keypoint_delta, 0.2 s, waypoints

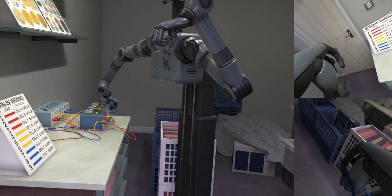R -258 471 2323, -16 97 20, 87 4 49, 0, tips 15 42 107, 24 48 109, 6 45 63, -14 43 56. L 46 10 1079, -19 98 -7, 92 20 35, 10, tips 18 -28 107, 26 -65 109, 6 -44 75, -13 -40 67. Base. Camera 1307, 1 16 99, 100 -4 0

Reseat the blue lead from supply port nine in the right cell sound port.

R509519496495500498503500503t504508496i499492494m500500501r500498501 L500500500497499498505501501t500500499i500500500m500500501r500499500 B500500500
